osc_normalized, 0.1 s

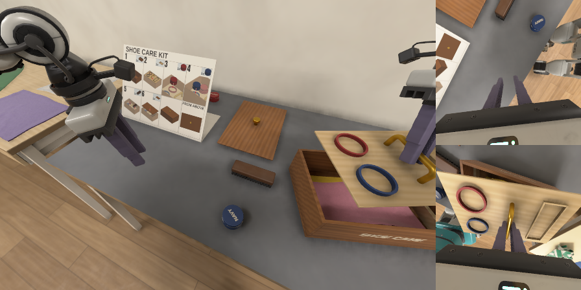R 376 -410 204, -39 2 -92, 4 -100 -4, 11. L 421 196 159, 4 -17 -98, -97 -24 0, 30. Base. Head 0 46. Camera 150 0 474, 69 0 -72, 0 -100 0

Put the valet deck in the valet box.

[-0.021, 0.015, -0.086, -0.010, 0.017, -0.040, 1.00, 0.000, 0.000, 0.000, 0.000, 0.000, 0.000, 0.53, 0.000, 0.000, 0.000, 0.000, 0.000]
